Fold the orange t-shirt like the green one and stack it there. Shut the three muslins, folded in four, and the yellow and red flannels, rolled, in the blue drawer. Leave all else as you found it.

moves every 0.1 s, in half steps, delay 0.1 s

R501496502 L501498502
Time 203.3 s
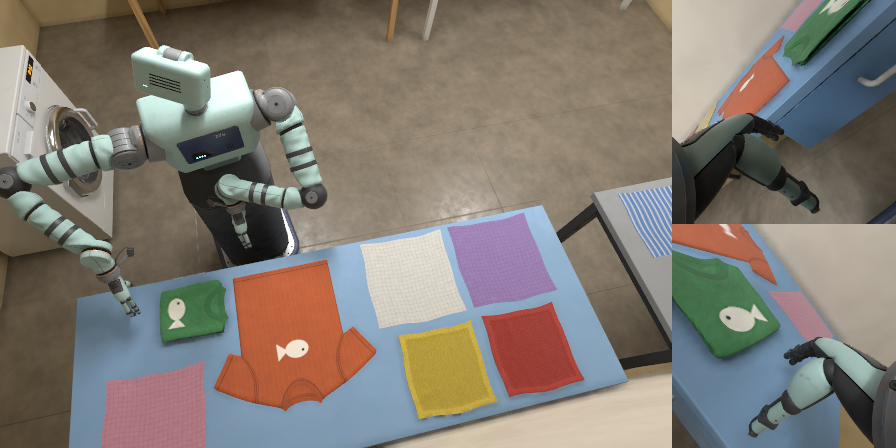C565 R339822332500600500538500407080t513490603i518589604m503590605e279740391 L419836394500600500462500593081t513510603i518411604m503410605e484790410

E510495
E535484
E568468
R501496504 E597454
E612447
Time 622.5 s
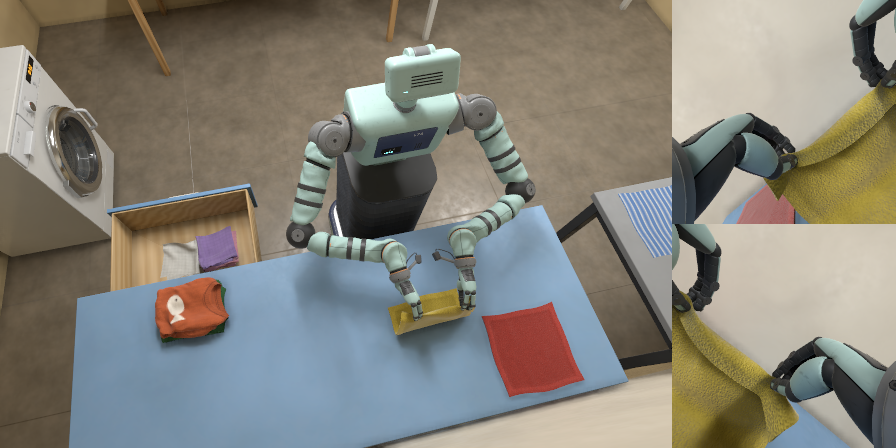C565 R564809314527578443517438423000t514535603i518548605m504546604e476788375 L601809322500578438483562577001t514465603i519451605m503452605e654791416

R504534472492500498500 L507532471492500498500
R504534474490500498500 L506532473490500498500
R505530477490500498500t501516493 L505528477490500500500
R504522481492500498500 L506524481492500500500
R503516486 L503516486494500499500m500506497e488500491
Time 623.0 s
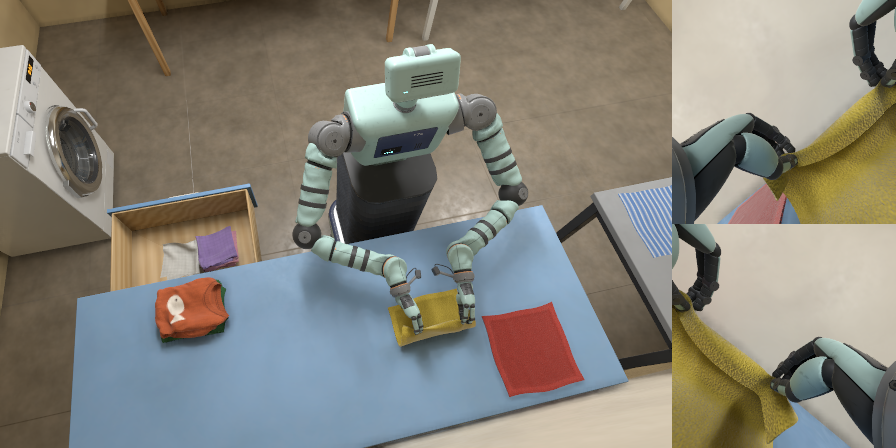C565 R566818306528573437516432428000t514536603i518548605m504546605e481792376 L603818314501573431484568572001t514465603i519451605m503452605e649794415

R502510492496500499500 L502510492
R501504496 L500504498498500500500
hold
L500496502
hold
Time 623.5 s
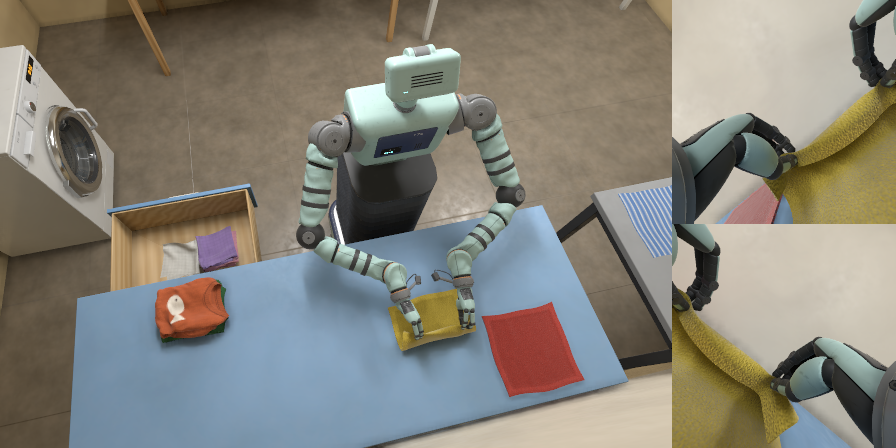C565 R567821304528571436516430430000t514536603i518548605m504546605e482793377 L603821312502571430484569570001t514465603i519451605m503452605e648794414

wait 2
R500498500 L500500498
R501502494 L501502494
R502506490 L502506490
R503510488498500500500e513496495 L503510488498500500500
R503512488 L503512486
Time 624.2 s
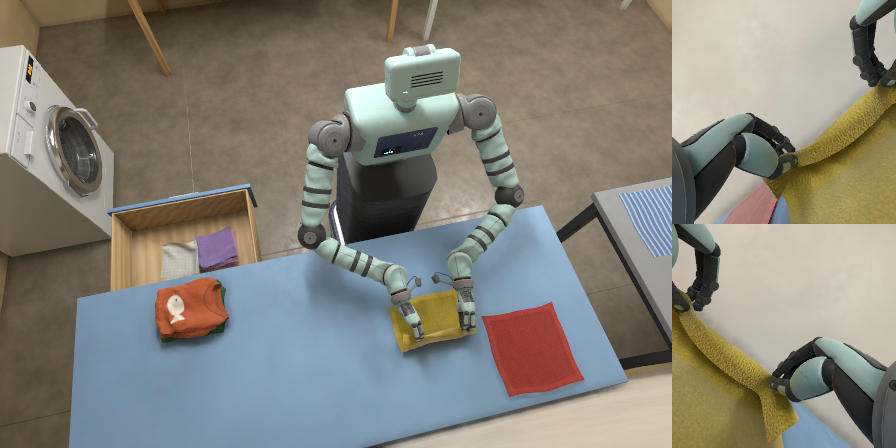C565 R567823302528571435516430430000t514536603i518548605m504546605e484792376 L604823309502571429484570570001t514465603i519451605m503452605e646794413

R503512488 L503514488498500500500
R503514488498500500500 L503514488496500499500
R502514490496500499500 L502514490
R501514494 L501516494498500500500
R500516500498500500500 L500516500498500500500
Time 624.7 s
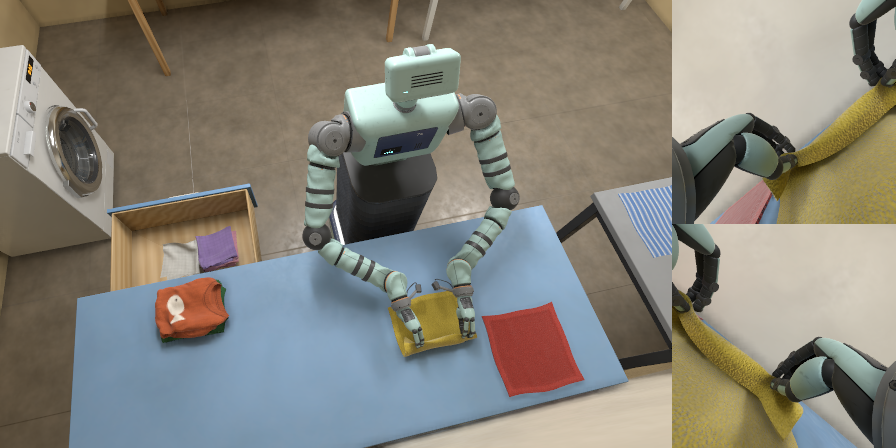C565 R568828298529569434515429432000t514536603i518548605m504546605e488794376 L604828306502569428485571568001t514465603i519451605m503452605e642795412

R498514508 L500512510
R496510516 L496510518
R495506521 L495508521
R495504523 L495504521
R496502519 L498502518
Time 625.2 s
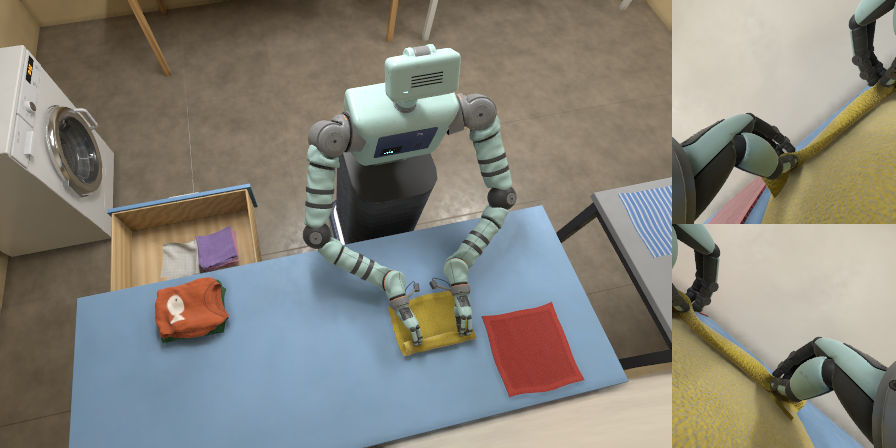C565 R567831302529569434515428432000t514536603i518548605m504546605e487796379 L603831310502569428485572568001t514465603i519451605m503452605e642798415

R497500514 L499500514e504498501
L498496508
hold
R500498502
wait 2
R498496508 L498498508
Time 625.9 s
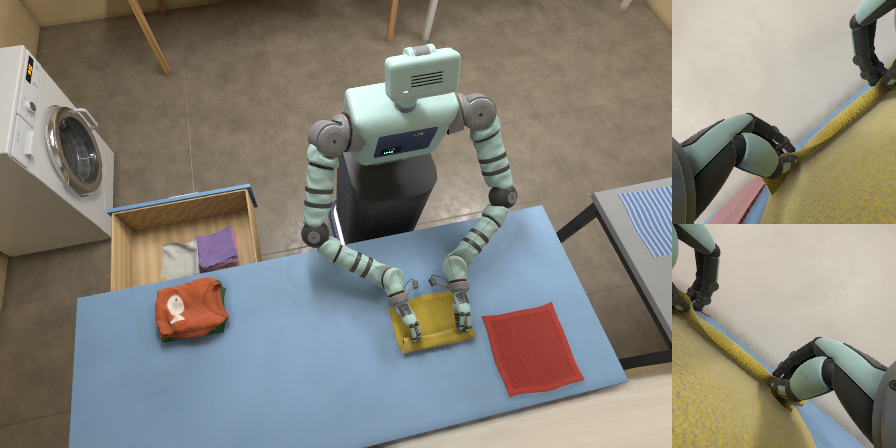C565 R567832304529569434515428432000t514536603i518548605m504546605e486797380 L603832311502569428485572568001t514465603i519451605m503452605e643798415

R497498514 L497498514
R496498516e494500499 L496496516
R497498514500498498500 L497496514
R498498510510500500500t500510495i499491496m500497498 L498498510510500502500t500491497i499509497m501504499
R498498508521500505500t499501500i499497499m500501500 L501498506521500505500t499501500i499502499m501499500
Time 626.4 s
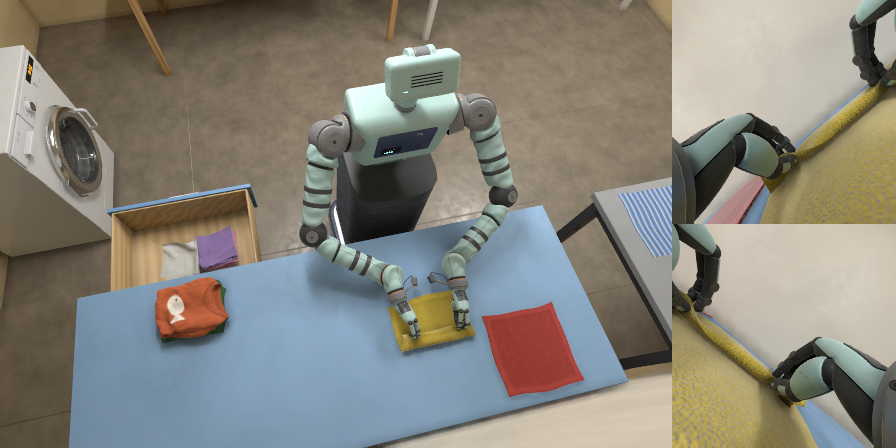C565 R566832307530570435515429431000t514536603i518548605m504546605e484797380 L602832314502570428484571569001t514465603i519451605m503452605e645799417

R499496504527500506500t499491501i500505500m499507501 L501496504527500506500t498509501i499497500m501496500
R500494502531500507500t499492501i500503500m499504501 L499494504531500507500t498509501m500497500
R500494502531500507500t499487501i500508500m499509501e502464474 L498494502531500507500t498512501i500493500m500494500e510464476
R502492502531500507500t500495501i500502500m500502500 L500494502531500507500t499506501i500496500m500497500
R500492502531500507500t500494500i500505500m500506500 L499492504531500507500t500505500i500495500m500495500
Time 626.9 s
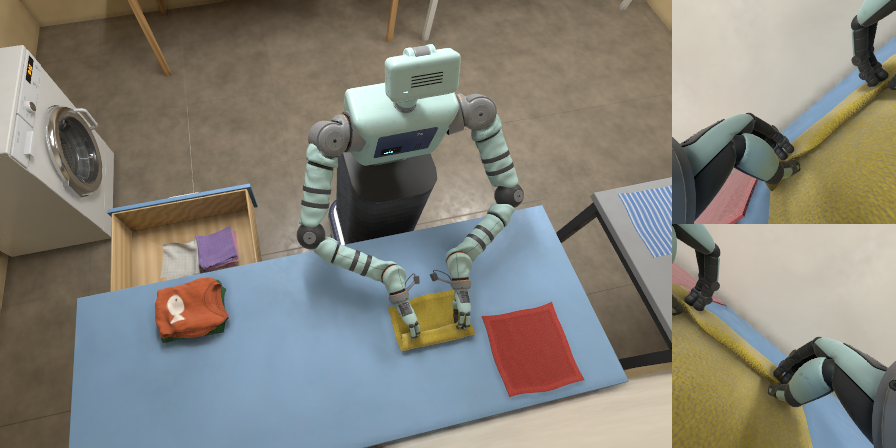C565 R566832308525586456519451415014t512526604i518553605m503553606e483789374 L602832315497586450480549585016t512475604i518446605m503447605e648791412

R499492504531498507500t500497500i500502500m500502500 L499492504531500507500t500503500
R499492506529498507500t500494500i500505500m500505500 L499492504527502506500t500505500i500496500m500496500
R499492504523500505500t500496500 L499492504523502505500t500503500m500497500
R500494502514500503500 L499494504514500503500
hold
